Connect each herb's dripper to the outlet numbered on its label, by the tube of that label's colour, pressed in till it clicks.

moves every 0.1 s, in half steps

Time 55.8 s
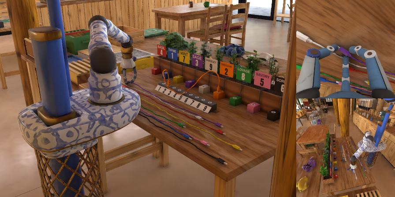C522 R466667731498600502559503419029t500469646i516510647m484510646e438569662

hold
R499504498500500500500t500501501
Rt500501501
R502504499t500501501
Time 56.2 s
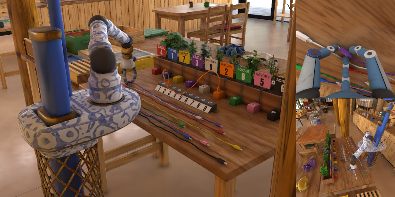C522 R466667731498600503559504419029t500470647i516510647m484510646e438569662

Ri497498500m503498500
hold
Rt500500499i497498500
Rt500499499i497498500m503498500
hold
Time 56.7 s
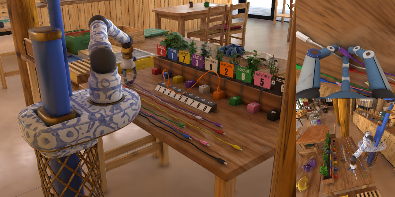C522 R466668731498600503559504419025t500470646i513508647m487508647e438569662

Ri496498499
Ri495497498m503499500
R499504498t500501501i494498498m504499500
Rt500502501m505498499
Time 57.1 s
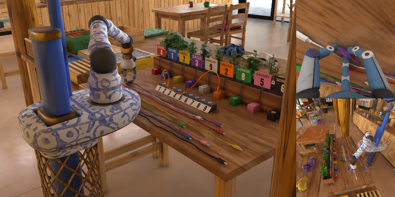C522 R466668731498600503559504419023t500469646i512507647m488507647e438569662

Rt500503501m505498498
Rt500504500i495498497
Ri495499498m504499498
hold
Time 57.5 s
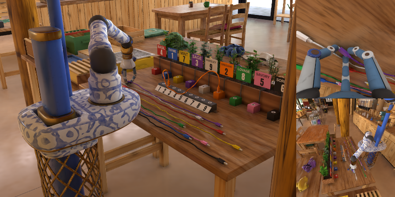C522 R466667731498600503559504420022t500470647i512507647m488507647e438569662

R502504499501500502500
R503504497511500509500e503484495
R505502493521500516500
R505500493528500521500t500498500i500499500
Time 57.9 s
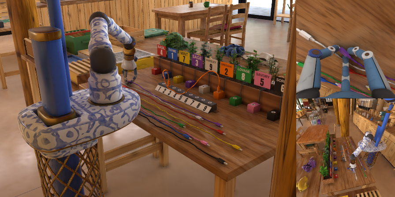C522 R466667731490598514558518421021t500472647i511507647m488507647e439564661

R505500493530500522500t500496500m503499499
R505498493530500522500t500495499i501499500
R503498495530500522500t500497499m503500499
R505498496530500522500t500501500
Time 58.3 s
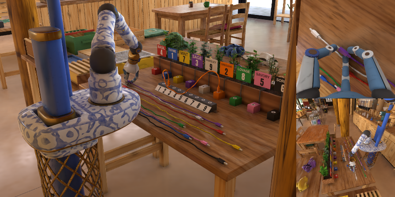C522 R466667730474590535554543428024t500467646i513506647m489506647e451555658

R505498493530500522500i499500499m502500499
R505498493529500525500
R505496493529500525500
R503498495531500524500
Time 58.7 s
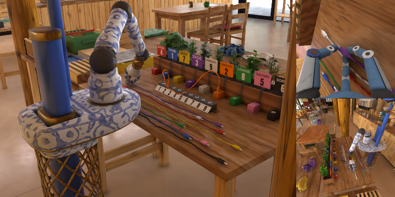C522 R467666730461575553544566439022t500469647i514506647m489506646e468552655

R503500495530500522500
R505500496531500524500e552530500
R505500496530500522500
R504500499519500513500
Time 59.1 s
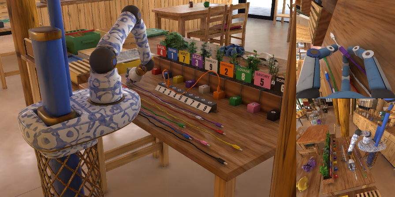C522 R467666729451556567533583455022t500469647i513506646m490506646e479558655

R502500499
Ri500499500
hold
Rt500503500i500501500m499500500
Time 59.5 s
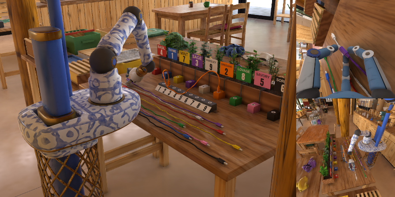C522 R467666730451555567532584456022t500469647i514506647m490507646e481559655

Rt500505500i499502500
Rt500505500
Rt500505500
Rt500505500
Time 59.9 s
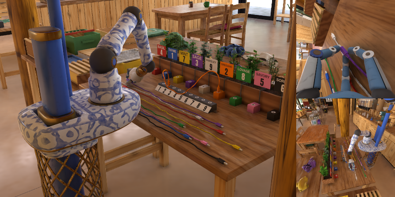C522 R467666730451555567532584456019t500476647i513507647m489507646e481559655

Rt500505500
Rt500505500
Rt500505500
Rt500505500
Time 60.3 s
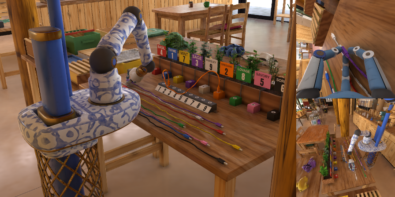C522 R467666730451555567532584456015t500481647i513508647m488507646e481559655

Rt500505500
Rt500505500
Rt500501500
Rt500513493i483490490m516490490
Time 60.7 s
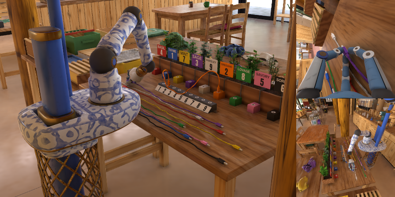C522 R467666730451555567532584456013t500485647i513508647m488507646e481559655

Rt500524484i468481475m531482475
Rt500532476i461478461m538478462
R500494500i463479463m537480463
R500488500497500497500t500530478
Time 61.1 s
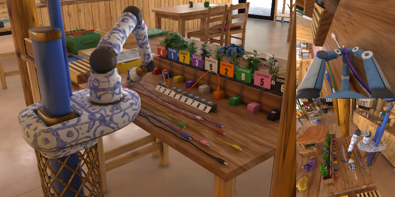C522 R467665730451555567532583455006t500488645i510506645m491505645e480558654

R500478500491500492500
R498468501484500487500
R496458501479498484500
R498454501476500484500
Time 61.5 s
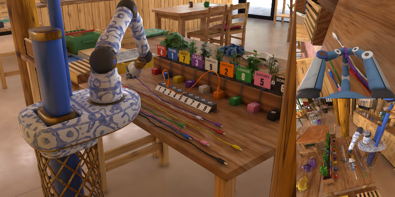C522 R467658729456567559540574446006t500488645i510506645m491505645e475550652

R500454503479500484500
R500460503483500486500
R498474501489500491500
R500490500
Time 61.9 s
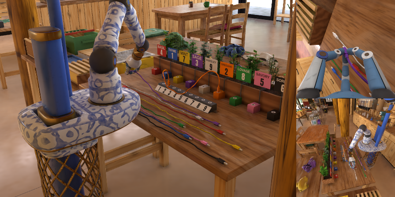C522 R467652729462577552545564438006t500488645i510506645m491505645e467543649

hold
hold
hold
R505480496495502497500t500529479m537481463
R512458492490506495500
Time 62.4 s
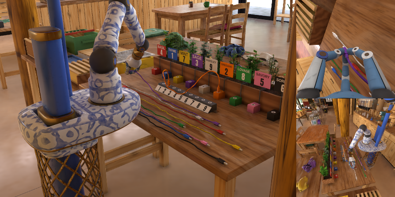C522 R467652729462577552545564438006t500488645i510506645m491505645e466542648

R515434487488510492500
R521422485485512489500
R530412480480514486500
R539410475477516485500e446462465
